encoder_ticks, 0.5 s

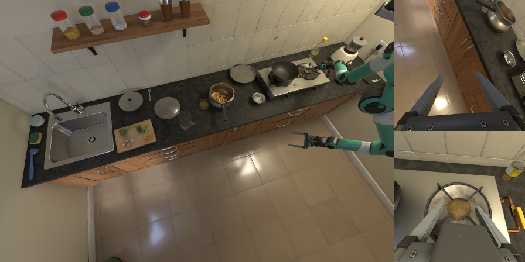R joints 68 12 67 33 -49 -52, 257 -582 318, 58 -35 -74, -53 -85 -1, 80. L joints 5 -61 108 0 -6 -136, 57 205 318, 65 6 -76, 59 -67 45, 80. Torso joints 558. Base. Camera 302 984 1389, 27 -31 -91, -74 -67 0
2827,2184,2815,2422,1495,1461,80,2107,1353,3276,2048,1979,499,80,558,0,0,2048

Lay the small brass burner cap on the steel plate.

2827,2188,2806,2420,1499,1460,79,2109,1353,3276,2048,1979,499,80,558,0,0,2048
